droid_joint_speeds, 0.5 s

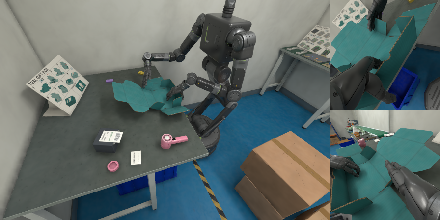R joints 24 16 -7 75 68 -86 -20, 447 -139 871, -43 50 -75, 79 62 -3, 30, tips 55 104 74, 27 143 97, 5 153 102, -18 147 95, -37 116 93. L joints -4 13 -31 117 5 -70 7, 330 61 819, -1 1 -100, -89 46 2, 95, tips 16 8 123, 21 -104 125, 4 -101 126, -13 -107 122, -28 -104 102. Torso joints 390. Base. Camera 735 918 1569, -25 -69 -68, -94 33 2

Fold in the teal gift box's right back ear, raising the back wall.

[-0.30, 0.08, 0.05, 0.34, 0.06, 0.13, -0.80, 0.69, 0.000, 0.000, 0.000, 0.000, 0.000, 0.000, 0.000, 0.000, 0.000, 0.000, 0.000, 0.000, 0.000, 0.000, 0.000, 0.00, 0.00, 0.00, 0.00, 0.00, 0.00, 0.01, 0.00, 0.000, 0.000, 0.000, 0.000, 0.000, 0.000, 0.000, -0.008, -0.002, 0.000, 0.000, 0.000, 0.000, 0.000, 0.000, 0.000, 0.000, 0.000, 0.000]
